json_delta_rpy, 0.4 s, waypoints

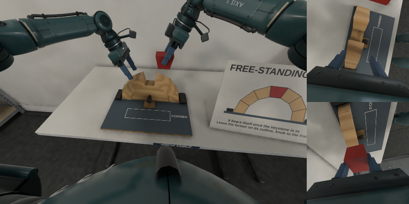R 560 2 249, -1 42 -91, -100 -1 1, 49. L 564 151 174, 0 -42 -91, -100 -1 0, 72. Base. Camera 110 7 452, 69 7 -72, 9 -100 0

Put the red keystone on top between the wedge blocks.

{"right": {"position": {"x": 20.5, "y": 65.4, "z": -47.1}, "rotation": {"roll": 0.1, "pitch": -0.6, "yaw": 0.3}, "grip": 0.36}, "left": {"position": {"x": -78.4, "y": 12.0, "z": 51.4}, "rotation": {"roll": 3.9, "pitch": -0.3, "yaw": 0.5}}, "base": {"forward": -0.1, "left": -0.2, "turn_left": 0.0}}
